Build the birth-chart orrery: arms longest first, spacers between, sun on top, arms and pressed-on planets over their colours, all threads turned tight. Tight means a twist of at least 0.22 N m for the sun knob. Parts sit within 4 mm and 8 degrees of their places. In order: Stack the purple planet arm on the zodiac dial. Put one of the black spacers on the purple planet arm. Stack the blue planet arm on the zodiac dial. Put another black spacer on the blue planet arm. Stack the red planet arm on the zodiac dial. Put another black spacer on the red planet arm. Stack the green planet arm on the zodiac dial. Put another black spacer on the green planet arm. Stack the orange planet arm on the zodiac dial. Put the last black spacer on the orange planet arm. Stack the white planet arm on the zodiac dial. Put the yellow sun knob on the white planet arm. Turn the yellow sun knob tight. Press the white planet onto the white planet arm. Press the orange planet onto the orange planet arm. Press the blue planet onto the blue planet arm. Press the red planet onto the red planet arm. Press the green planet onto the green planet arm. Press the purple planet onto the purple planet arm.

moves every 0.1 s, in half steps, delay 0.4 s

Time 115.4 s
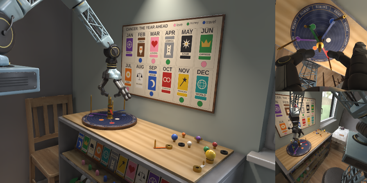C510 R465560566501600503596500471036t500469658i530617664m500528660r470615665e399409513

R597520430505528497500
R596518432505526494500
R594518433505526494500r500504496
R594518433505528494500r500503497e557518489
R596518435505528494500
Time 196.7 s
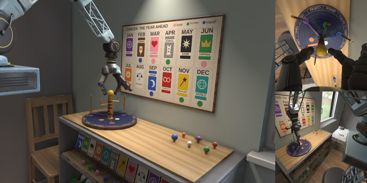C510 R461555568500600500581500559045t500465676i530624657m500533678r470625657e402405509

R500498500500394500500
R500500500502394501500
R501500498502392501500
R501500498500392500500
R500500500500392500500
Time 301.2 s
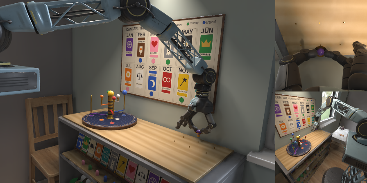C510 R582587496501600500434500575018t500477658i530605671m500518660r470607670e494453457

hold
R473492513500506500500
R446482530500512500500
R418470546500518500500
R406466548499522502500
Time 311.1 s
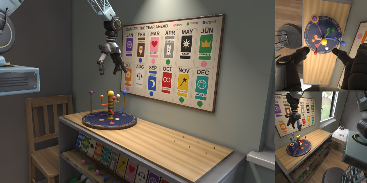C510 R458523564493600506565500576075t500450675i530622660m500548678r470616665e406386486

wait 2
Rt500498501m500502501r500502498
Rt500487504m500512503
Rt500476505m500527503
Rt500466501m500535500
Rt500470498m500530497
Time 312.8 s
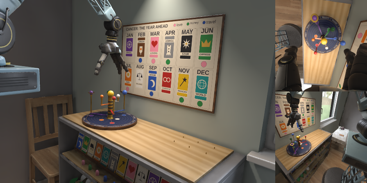C510 R459524564493600506565500576152t500411677i530621660m500587679r470622659e406386486

R506512487498504499500t500507500m500490500
R506514484498506499500t500507500m500490500
R507516482500506497500t500507500m500489500
R507518482500506497500t500507499m500489500
R510518482498506499500t500508499m500488500
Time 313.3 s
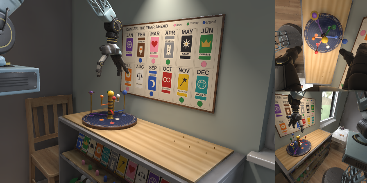C510 R460526562494600505567500574125t500423676i530621660m500571678r470622659e406386487

R510518482498506499500t500508500m500488501
R508518481498506499500t500509500m500488500
R507518480498506499500t500509500m500489500
R508518481498506499500t500509500m500489500
R509518484498506499500t500509500m500489500
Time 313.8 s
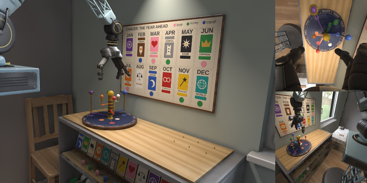C510 R462530557496600504571500570098t500434676i530621660m500555678r470622659e406387487

R507518482498506499500t500509500m500488500
R507518482498506499500t500510500m500488500
R507518482498506499500t500511500m500494500
R509518484498506499500t500512500m500495500
R507516482498506499500t500512500m500496500
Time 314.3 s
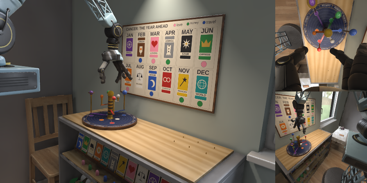C510 R464535553497600503575500566069t500445676i530621660m500538678r470622659e407388488

R506514484498504499500t500512500
R506512487498504499500t500512500
R506510490498504499500t500503499i500503497m500493498r500502498
R505508491t500511496i500500499m500480493r500499501
R504508493498502499500t500502500i500504496m500501500r500503497
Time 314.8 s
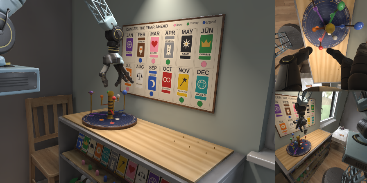C510 R466540548499600502578500562041t500462676i530621660m500527678r470622659e409389489

R502506494t500502500m500502501r500503497
R502506494500502500500t500500502m500511504r500504496
R502506494500502500500i500503497r500504496
R502506494i500503497m500504501
R501504496498502499500i500503497r500503497
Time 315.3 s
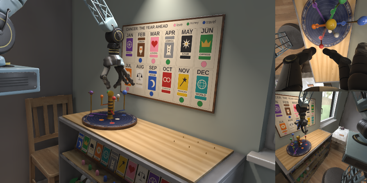C510 R467542546499600501580500560023t500471674i530618662m500518676r470622660e409390490

R501504496i500503497
R501502496500502500500i500503497
R501502496r500503497
R501502498i500505496
R501502498i500506495
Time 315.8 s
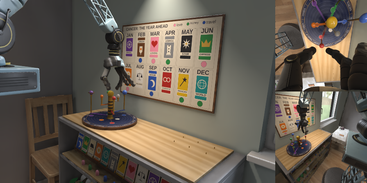C510 R468543545500600500581500559031t500472676i530617664m500526678r470621661e409390491

R501502498r500503497
Ri500505496
R500502497500502500500i500505496r500503497
Ri500505496r500506494
Ri500503497
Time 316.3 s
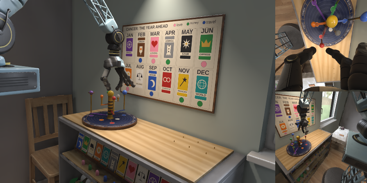C510 R468544544500600501581500559031t500472676i530618663m500526678r470619662e410390490

hold
hold
R500500500
hold
hold
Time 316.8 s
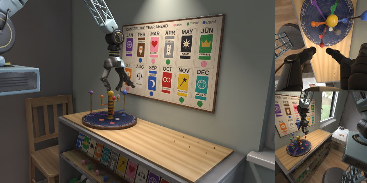C510 R468544544500600501582500558031t500472676i530624658m500526678r470619662e410390490

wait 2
R503522500
R506542500
R507556501498500499500e514532533
R510550501e512530532
R506540500
R503526500
R501514498
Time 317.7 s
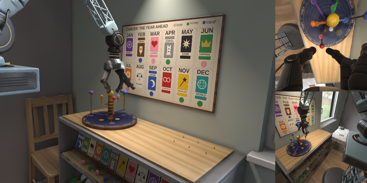C510 R469550544500600500582500558031t500472676i530624657m500526678r470619662e412394494

R498508499
R500504500500498500500
R500502500
hold
hold
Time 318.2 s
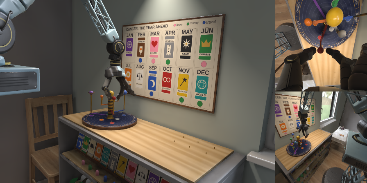C510 R470558544500600500582500558031t500472676i530624657m500526678r470619662e414398498

Rt500502500m500498500
Rt500505500m500495500
Rt500505500m500495500
Rt500505500m500495500
Rt500502500m500495500
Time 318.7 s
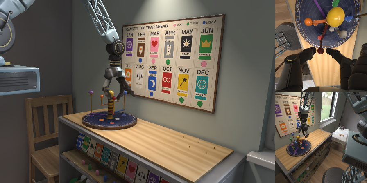C510 R470558544500600500581500559030t500472676i530624657m500526678r470619662e414398498

Rm500499500
Rt500507497i500497503m500490496r500504497
Rt500513495i500493506m500481492r500501500
R497500500t500518493i500493506m500475489r500496503
R496498499i500492506r500492507
R494498498i500492506m500476489r500492506
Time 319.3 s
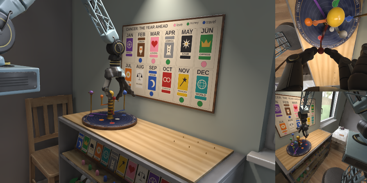C510 R470558544500600500581500559020t500476676i530624657m500520678r470619662e414398498

R491498498i500492506r500495504
Ri500492505m500475489r500495503
Ri500492505
Ri500492505r500498501
Ri500492504
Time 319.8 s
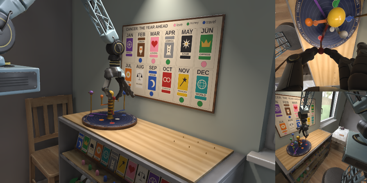C510 R469558544500600500581500558017t500478675i530613666m500519677r470612668e414398498

hold
R497498500
R496498499i500495502
R494498498
R493498499
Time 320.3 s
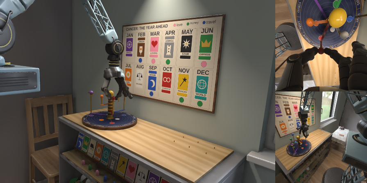C510 R469558544500600500581500558017t500479675i530603673m500519678r470603674e414398498

hold
hold
hold
hold
hold
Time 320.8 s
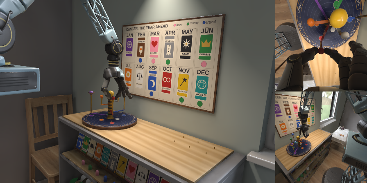C510 R468558543500600500581500558017t500479675i530595676m500519678r470603674e413397498

Rt500508497m500487495r500503498
Rt500501500m500499500r500501500
Rt500499500m500501500
hold
Rt500499500m500500499
R500496500i500502499m500501500
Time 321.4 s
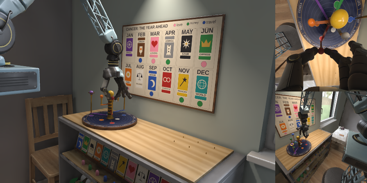C510 R467558543500600500581500558018t500478675i530595676m500519678r470602674e413397498

R500476500t500495500i500507497m500505500r500505497
R500454500t500490500i500518490m500510500r500513491
R498436506t500488500i500520488m500511500r500515489
R494432513502500501500t500488500i500517488m500512500r500510493
R485430532503500503500t500488500i500513490m500511500
R480430548505500504500t500488500m500511500r500505496
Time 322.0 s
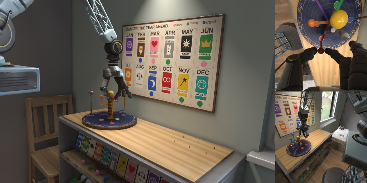C510 R467555544500600500581500559026t500474676i530599674m500523678r470606672e411395495

R473432559505500504500t500488500i500505496m500512500r500507494
R472434563506500505500t500491500i500503498r500507494
R475440557506500505500
R481448550505500504500
R486462535503500503500
